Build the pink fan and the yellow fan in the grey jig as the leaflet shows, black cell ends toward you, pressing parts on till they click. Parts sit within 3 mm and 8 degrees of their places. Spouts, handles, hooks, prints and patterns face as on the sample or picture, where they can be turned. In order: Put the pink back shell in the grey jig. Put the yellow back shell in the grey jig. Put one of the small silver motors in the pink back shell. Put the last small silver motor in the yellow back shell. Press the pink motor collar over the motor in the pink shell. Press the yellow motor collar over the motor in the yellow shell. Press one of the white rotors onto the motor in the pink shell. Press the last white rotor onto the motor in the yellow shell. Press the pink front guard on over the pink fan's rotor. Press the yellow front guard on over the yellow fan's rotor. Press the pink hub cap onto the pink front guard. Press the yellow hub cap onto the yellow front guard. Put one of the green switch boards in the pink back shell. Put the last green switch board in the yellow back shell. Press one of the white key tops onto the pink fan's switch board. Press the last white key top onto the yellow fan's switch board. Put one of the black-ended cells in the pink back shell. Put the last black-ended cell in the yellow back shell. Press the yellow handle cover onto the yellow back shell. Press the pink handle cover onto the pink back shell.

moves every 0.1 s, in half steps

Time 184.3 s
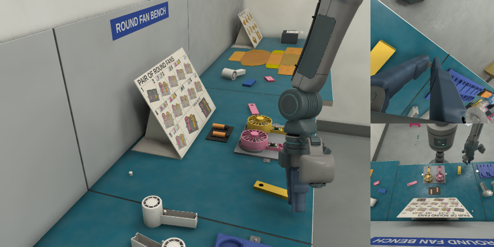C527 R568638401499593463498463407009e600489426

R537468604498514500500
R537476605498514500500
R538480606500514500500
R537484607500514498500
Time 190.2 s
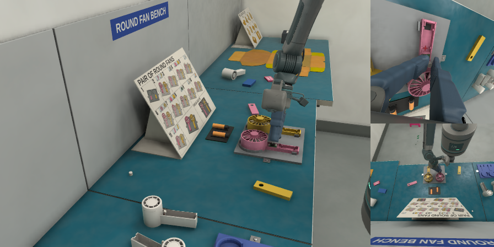C527 R571638479483591461456458421009e603491472

R502512499
R500508500
R499506498
R501506497
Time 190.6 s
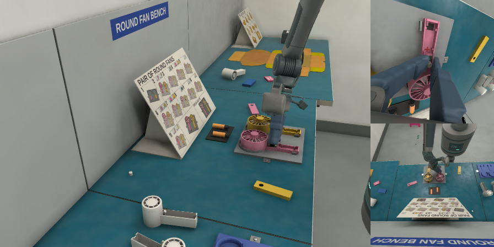C527 R571641479483591461456458421009e602494473

R501506497
R501508497
hold
hold
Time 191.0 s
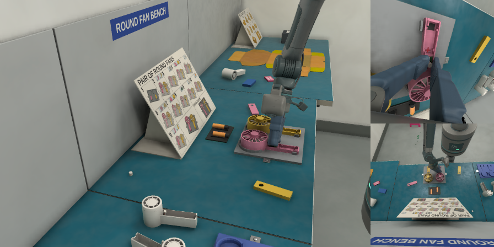C527 R571642479483591461456458421009e602494474

R501502497
R501500497
hold
hold
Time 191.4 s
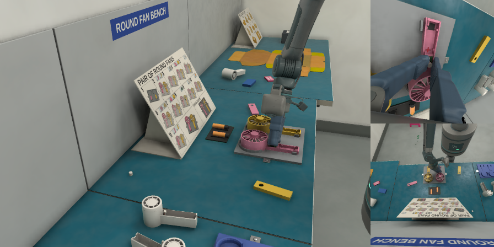C527 R571641479483591461456458421009e602494474

R501500497502500499505
hold
R501500497500500500500
hold
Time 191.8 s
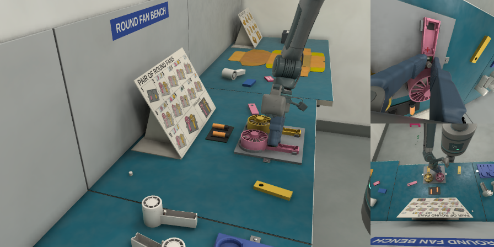C527 R571642479483591461456458421014e602494473

R501496497
R501490497
R501476497
R500458496
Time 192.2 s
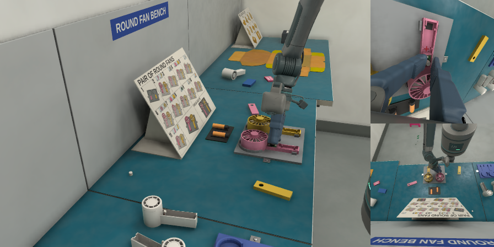C527 R571639479483591461456458421014e602493473

R487446489502502499500
R465442476502504499500
R440448460502504499503
R421458452504506498500
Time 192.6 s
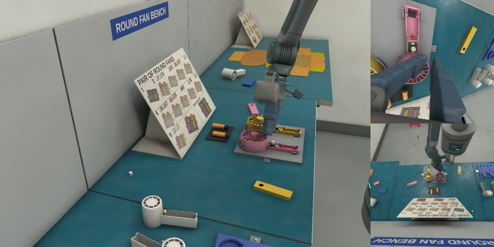C527 R562628474483592463453460421014e601484464

R411470447504508500500
R406476446504508500500
R406482449504508500500
R406486450504508500500
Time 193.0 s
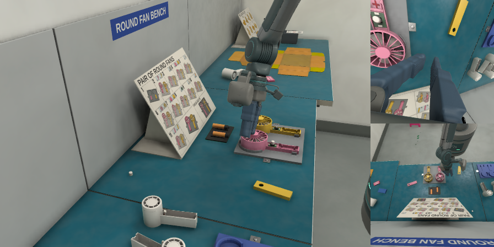C527 R542624463483593468448464423017e591481453

R404492450504508500500
R401494452504508499500
R401496454504508499500
R401498457503508500500
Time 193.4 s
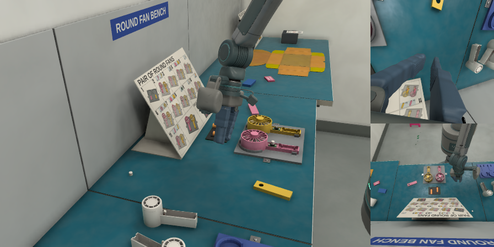C527 R521623453483594472443467425017e581483443

R401502458503508500500
R400506463504508499500
R398508465506508501500
R395510471506508501500
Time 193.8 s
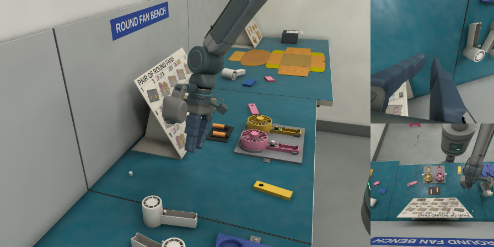C527 R499625445482596476438470427017e571490436

R396514477503506500500
R396518483503506500500
R398524492503506500500
R401528502503506500500
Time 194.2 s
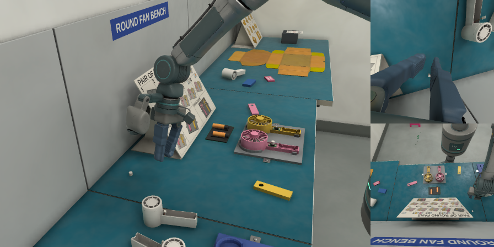C527 R477630442483596479435473429017e561505431

R410532513503506500500
R421534523504504502500
R437532532503504503500
R452530537
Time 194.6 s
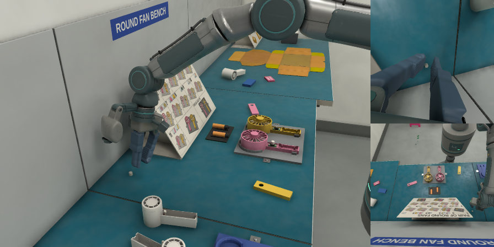C527 R461637446483597482432475431017e553526431

R470524535
R484516524
R493504513
hold
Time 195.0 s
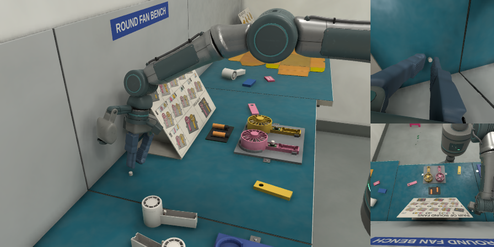C527 R457640451482597482432474431017e552539434

R504498501500500500500
hold
hold
R503496500
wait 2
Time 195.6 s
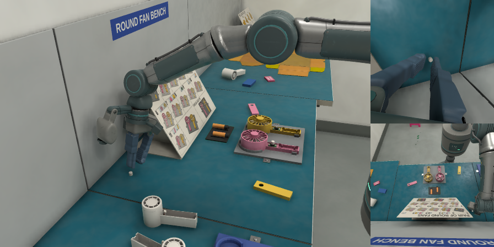C527 R457640451483597482432475431017e552540434

R501498499
R496506493494500506500
R489516488490500513500
R492520491488500514500
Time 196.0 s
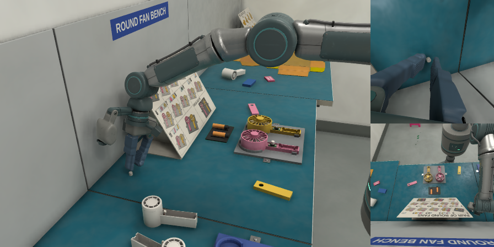C527 R456642450479595478433470432017e552542435

R494520494491500508500
R499518496496500504500
R501518496
R504514499
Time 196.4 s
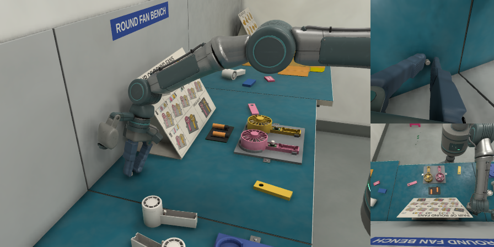C527 R454647449475593474435464433017e552546435

R506512500
R503506500
hold
hold
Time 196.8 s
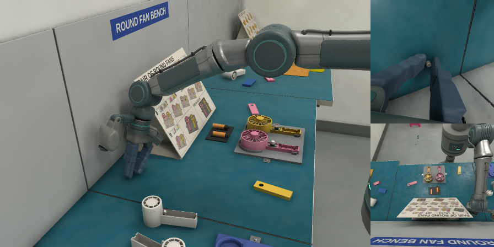C527 R455648449475594475435465433016e553548436

hold
hold
hold
R501506499
hold
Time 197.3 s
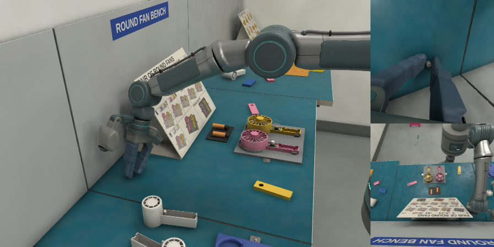C527 R455648449476594475434465433015e552549435

hold
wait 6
R501506499500500503493
hold
hold
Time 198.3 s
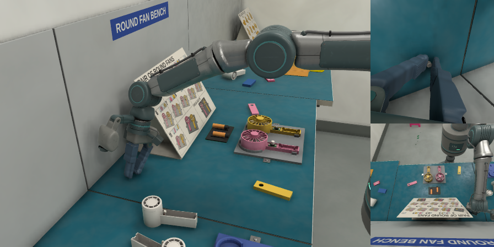C527 R454648449475594475435465433008e553549435

R506510497
hold
hold
hold
hold
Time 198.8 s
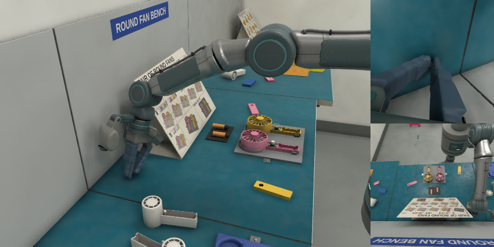C527 R454648449474593475435464433006e552548436

R506500497
R506492497
R504490496
R504490496500500500506
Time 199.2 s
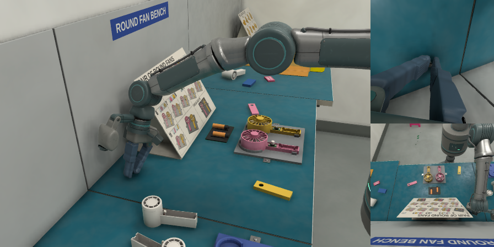C527 R454648449475593475435464433007e552547435

R504494499
hold
hold
hold
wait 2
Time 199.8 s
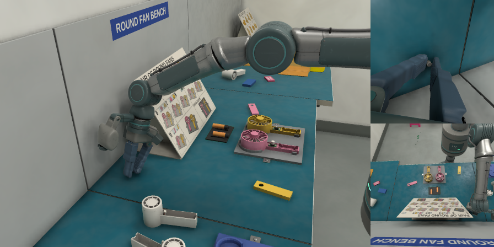C527 R454647449475593475435464433013e552547435

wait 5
R506494497
hold
hold
hold
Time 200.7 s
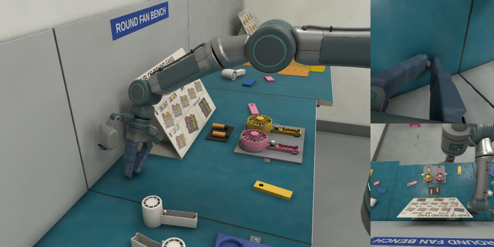C527 R454647448475593475435464433013e552546435

hold
hold
R501498499
R499500499499500501500
R500504497
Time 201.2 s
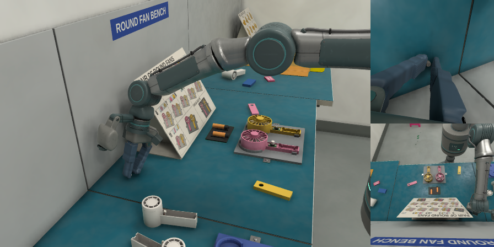C527 R454648448475593474435464433013e552547435

R503506500
R504506499
R504506499
hold
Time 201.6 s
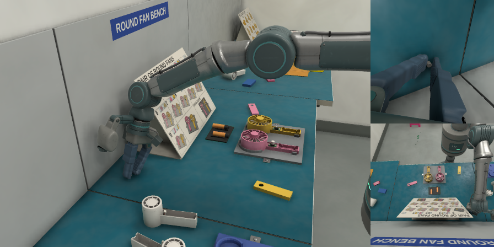C527 R454649448475593474435464433012e552549435

hold
hold
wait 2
R504506499500500500496
hold
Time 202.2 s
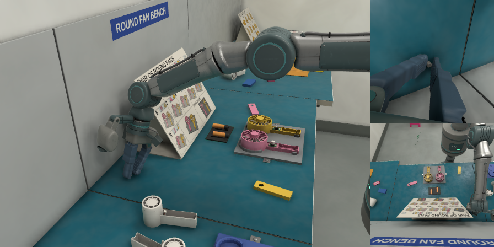C527 R454649448475593474435464433012e552550435

R503506497500500500496
hold
R503506497501500501500
hold
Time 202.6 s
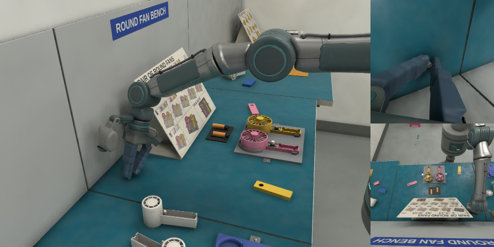C527 R454649448475593474435464433009e553551435

hold
hold
hold
R504500499
R504492496
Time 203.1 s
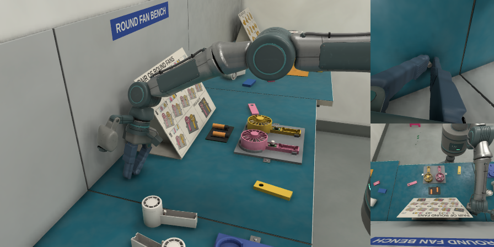C527 R454649448475593474435464433009e553550435

R511480489
R522466479
R539456474
R554456473500498500500
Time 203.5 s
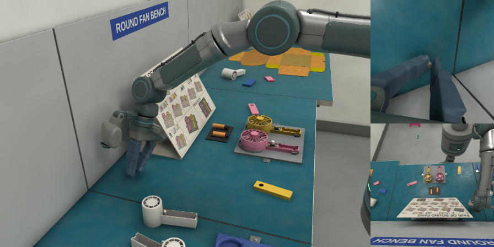C527 R459642444474593474435464433009e553535434

R571456481500496500500
R585456490497496500500
R599458506497496500500
R606464519499494499500
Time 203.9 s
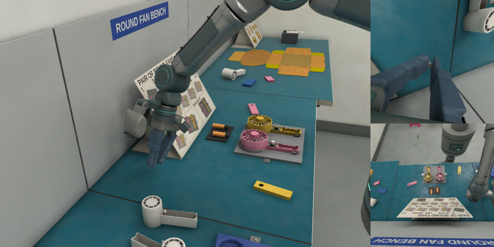C527 R477634443474593473437463432009e559512435

R609470530499492499500
R607474538497494500500
R606478545497494500500
R604482550499492498500
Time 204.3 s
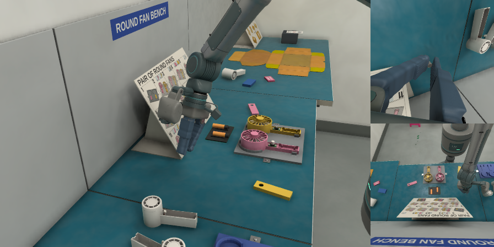C527 R499629452475592471441462429009e569497441

R601484554499492498500
R600486555497494500500
R600490558497494500500
R598492560499492498500
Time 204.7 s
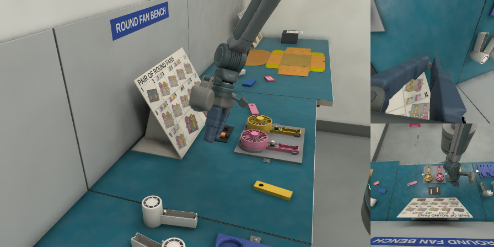C527 R517627462475592469444460428009e579490449

R596494562499492498500
R595494564499494498500
R596498564499494498500
R592498564499492498500
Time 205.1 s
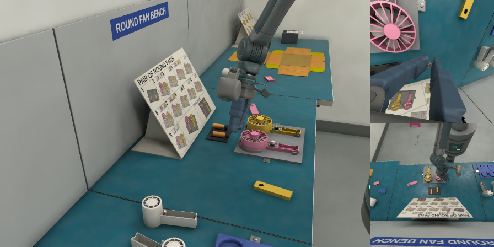C527 R539626477477591466448459425009e590488459

R592500565497492500500
R592502568500494500500
R593504569500494500500
R590506566499494498500
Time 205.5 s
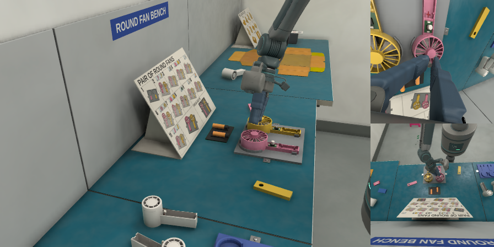C527 R555626490478591464452458423009e601488469

R587512568499494498500
R586516567499494498500
R580522564500494500500
R569528555500494500500
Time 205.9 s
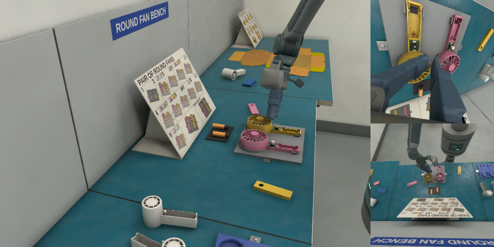C527 R575631506479590462456456422009e611494478

R545524534
R519516514
R504506500
hold
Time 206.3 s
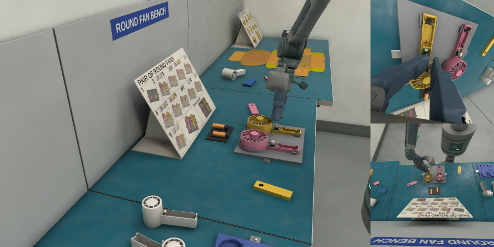C527 R579634509480590462456457421009e614498482

hold
hold
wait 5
R498498496
hold
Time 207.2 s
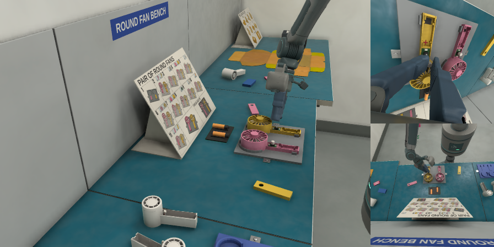C527 R579634509480590462456457421009e614498482

R498498496
hold
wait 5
R510502492502500499500
R517506486503500501500
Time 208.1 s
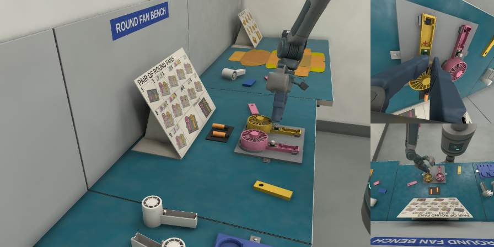C527 R580635508480591462456457421009e614498482

R516510487
R508514493
R501518497
R499518498
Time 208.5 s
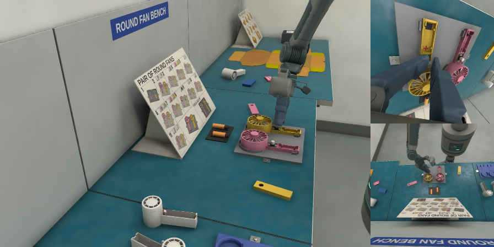C527 R581639508480591463456458421009e615499483

R499512498
R501508497
R501504497
R501506497
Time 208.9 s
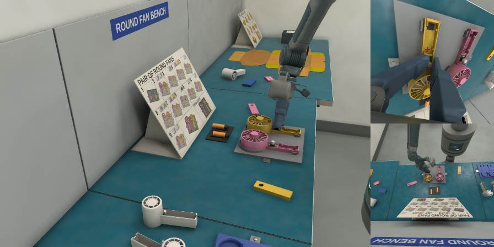C527 R581641507480591463456457421009e614501484

R501508497
R501508497
R501506497
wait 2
R501502497
R501500497
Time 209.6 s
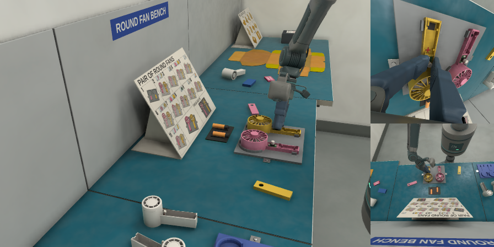C527 R581642508479590463456457421009e614502485

R501498497
hold
hold
R501500497502500499505
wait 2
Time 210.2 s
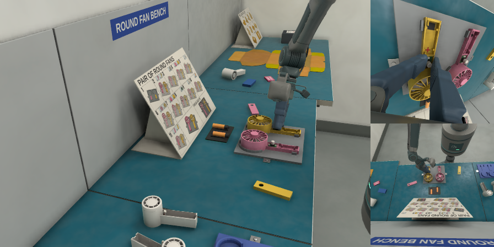C527 R581642507480591463456458421013e614502484

hold
R502496499
R502490499
R501476497
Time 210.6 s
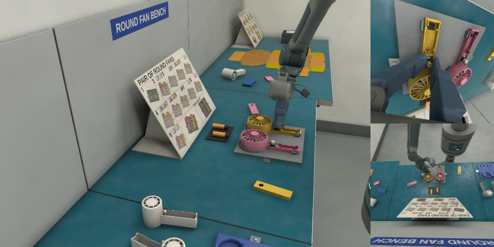C527 R581641508480591463456458421014e614501484

R498458496
R482446496
R456442494502496499500
R428450494505492497507
